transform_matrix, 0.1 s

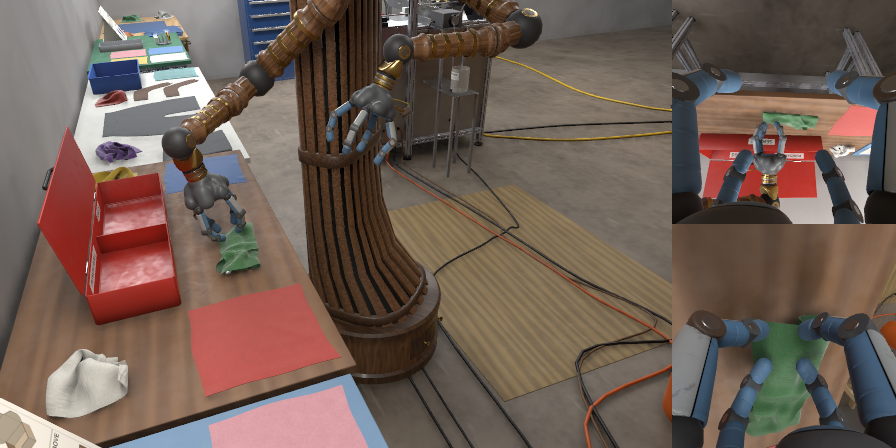R -153 -635 882, 18 23 -96, 97 10 21, 52, tips 0 -36 178, 35 0 178, 0 35 178, -35 0 178. L 121 -369 1070, -29 -38 -88, 94 6 -33, 129, tips 0 75 179, 74 0 179, 0 -74 179, -74 0 179. Base. Camera 715 -1546 1599, -42 75 -51, 88 47 -3
right matrix: -0.146 0.972 0.183 -0.153 0.967 0.101 0.232 -0.635 0.207 0.211 -0.955 0.882; gripper: 0.052; thumb: 0.000 -0.036 0.178; index: 0.035 0.000 0.178; middle: 0.000 0.035 0.178; ring: -0.035 0.000 0.178
left matrix: -0.179 0.941 -0.287 0.121 0.925 0.061 -0.376 -0.369 -0.336 -0.333 -0.881 1.070; gripper: 0.129; thumb: 0.000 0.075 0.179; index: 0.074 0.000 0.179; middle: 0.000 -0.074 0.179; ring: -0.074 0.000 0.179
base: 0.000 0.000 0.000

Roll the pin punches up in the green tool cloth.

right matrix: -0.145 0.972 0.183 -0.153 0.968 0.101 0.232 -0.635 0.207 0.211 -0.955 0.882; gripper: 0.056; thumb: 0.000 -0.038 0.178; index: 0.038 0.000 0.179; middle: 0.000 0.038 0.179; ring: -0.037 0.000 0.179
left matrix: -0.179 0.941 -0.288 0.121 0.925 0.060 -0.376 -0.369 -0.337 -0.333 -0.881 1.070; gripper: 0.130; index: 0.075 0.000 0.179
